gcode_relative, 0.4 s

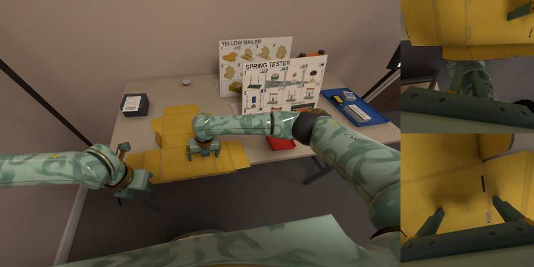R 433 -71 15, 0 0 -100, 1 -100 0, 107. L 305 139 99, 6 -21 -97, -24 -95 19, 20. Base. Head -9 53. Camera 132 -12 584, 60 -9 -80, -15 -99 0

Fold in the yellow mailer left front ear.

T1 G91 G1 X0.0 Y0.0 Z0.0 A0.0 B0.0 C0.0 S107.8
T2 G91 G1 X-13.0 Y14.1 Z-2.2 A-1.3 B4.5 C10.7 S0.3
